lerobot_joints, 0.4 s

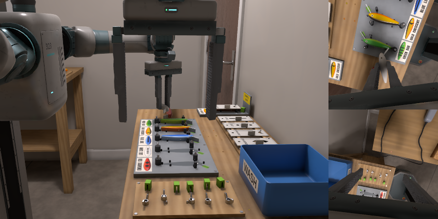R joints 137 75 -114 114 -70 106 -55, 449 -467 216, -1 0 -100, -100 -7 1, 128. L joints 87 38 -80 128 93 -98 25, 462 146 54, 0 1 -100, -91 -42 0, 23. Torso joints 623. Base. Camera 427 -909 350, 4 96 -28, 100 -4 0
{"right_j1.pos": 137.1, "right_j2.pos": 74.6, "right_j3.pos": -113.5, "right_j4.pos": 113.6, "right_j5.pos": -70.2, "right_j6.pos": 105.6, "right_j7.pos": -55.0, "right_grip.pos": 100, "left_j1.pos": 86.7, "left_j2.pos": 38.2, "left_j3.pos": -79.8, "left_j4.pos": 128.4, "left_j5.pos": 93.0, "left_j6.pos": -98.3, "left_j7.pos": 24.9, "left_grip.pos": 18, "t1.pos": 623.4, "forward.pos": 0.0, "left.pos": 0.0, "turn_left.pos": 0.0}

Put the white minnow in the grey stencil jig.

{"right_j1.pos": 137.1, "right_j2.pos": 74.6, "right_j3.pos": -113.5, "right_j4.pos": 113.6, "right_j5.pos": -70.1, "right_j6.pos": 105.7, "right_j7.pos": -54.9, "right_grip.pos": 100, "left_j1.pos": 87.6, "left_j2.pos": 24.2, "left_j3.pos": -81.4, "left_j4.pos": 120.0, "left_j5.pos": 91.8, "left_j6.pos": -97.7, "left_j7.pos": 51.3, "left_grip.pos": 13, "t1.pos": 623.6, "forward.pos": 0.0, "left.pos": 0.1, "turn_left.pos": 0.0}
